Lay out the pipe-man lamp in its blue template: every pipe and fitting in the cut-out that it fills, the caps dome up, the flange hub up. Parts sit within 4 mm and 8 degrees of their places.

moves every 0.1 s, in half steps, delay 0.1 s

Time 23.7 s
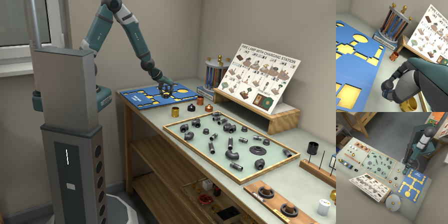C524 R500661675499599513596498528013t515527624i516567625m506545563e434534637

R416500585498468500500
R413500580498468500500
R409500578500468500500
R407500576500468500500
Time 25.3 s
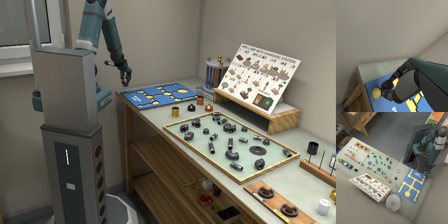C524 R439661719495600506548497588013t516527624i516567625m506545563e414532651

hold
hold
R504508500496510510500
R506520498491518516500
R506532498493516514500
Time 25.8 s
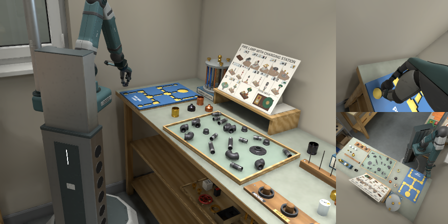C524 R439661719492600505550500586013t516527624i516567625m506545563e415532652

R504542498496508508500
R502542500
R502536500
R502526500
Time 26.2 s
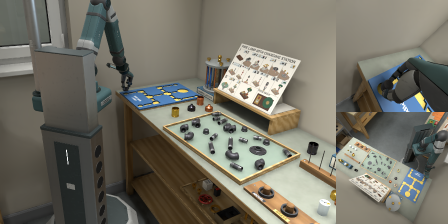C524 R439669719486599502557507582013t516527624i516567625m506545563e418536659

R502518498
R500510500
hold
R498500502
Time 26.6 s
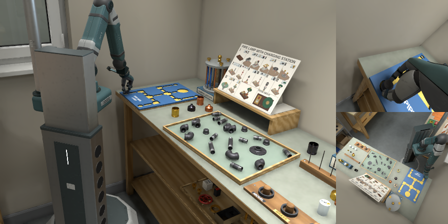C524 R439674719486599502557506582013t516527624i516567625m506545563e420538663

R498500504
R500500502502502500500
R500502500504504502500
R500502498508510504500
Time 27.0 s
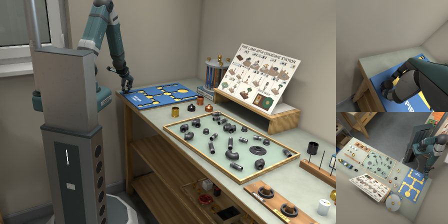C524 R439674719486599502557506582013t516527624i516567625m506545563e420538663

R500502498510512504500
R500502498508508502500
hold
hold
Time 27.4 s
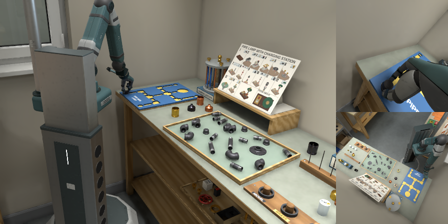C524 R439674719484598509562503578013t516527624i516567625m506545563e421539664

hold
Rt500506499i500493499
Rt500501500i500499500
Rt500498500i500502500
Rt500496500i500504500
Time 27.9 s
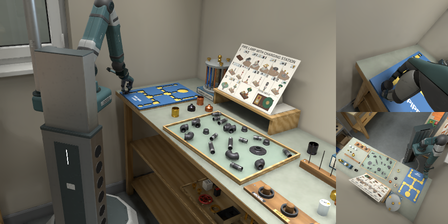C524 R439674719484598509562503578015t515526625i515568626m506545563e421539664

Rt500493500i500507500m500499503
Rm500499506
Ri500503500
Rt500499500m500500506
